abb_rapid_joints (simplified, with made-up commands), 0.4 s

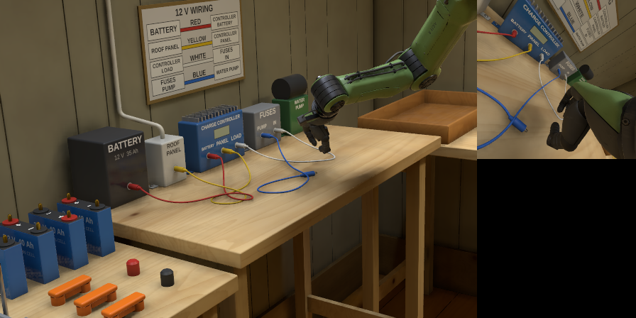R joints -15 46 110 -114 90, 276 -500 61, -30 -16 -94, 0 -99 17, 13, tips 17 27 107, 17 66 108, 6 43 74, -10 40 66. Torso joints 786. Base. Camera 1092 1041 530, -35 -90 -27, -93 37 -6
MoveAbsJ [-14.7,46.4,110.3,-113.9,90.2], v10, fine, tool0;
g_MoveTo 12.5;
Set_thumb [17.2,27.3,106.8];
Set_index [17.3,66.4,107.5];
Set_middle [6.4,43.3,74.2];
Set_ring [-9.9,40.0,66.0];
Set_torso [785.9];
Set_base [0.0,0.0,0.0];

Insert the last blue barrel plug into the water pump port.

MoveAbsJ [-15.2,46.7,110.5,-113.8,90.5], v80, fine, tool0;
g_MoveTo 12.4;
Set_thumb [17.3,28.1,106.6];
Set_index [17.1,66.3,107.4];
Set_middle [6.3,43.2,74.2];
Set_ring [-9.9,40.1,66.0];
Set_base [-0.3,0.0,3.3];
